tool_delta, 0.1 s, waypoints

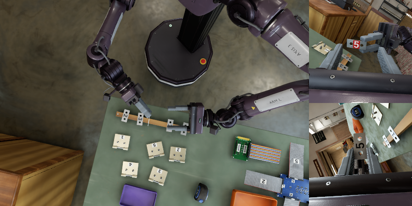R -30 819 44, 62 31 -72, 2 91 41, 24. L 57 805 23, -100 0 0, 0 -42 91, 68. Camera 1829, 0 100 10, 100 0 0

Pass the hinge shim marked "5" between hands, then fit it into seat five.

R501494494511495515497 L501501520500500500500
